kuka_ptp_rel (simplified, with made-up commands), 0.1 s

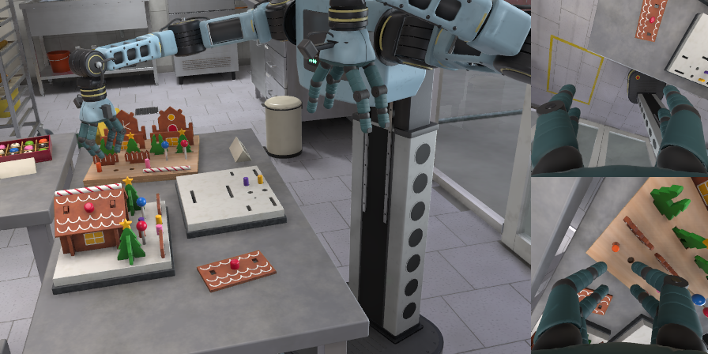R joints 76 46 -77 65 -99 89 1, 572 -346 88, -1 1 -100, -96 -29 1, 31, tips 19 -24 131, 19 24 131, -19 23 132, -19 -24 131. L joints 109 80 -79 120 -72 113 -46, 358 327 301, 0 0 -100, 0 -100 0, 112, tips 19 66 131, 19 -66 131, -19 -66 131, -19 66 131. Torso joints 677. Base. Camera 916 945 563, -49 -77 -41, -83 56 -4

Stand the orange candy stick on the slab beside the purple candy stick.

R: PTP_REL {A1 -0.40, A2 -0.23, A3 -0.06, A4 -0.55, A5 -0.14, A6 -0.66, A7 -0.50}
R: GRIP(31.4)
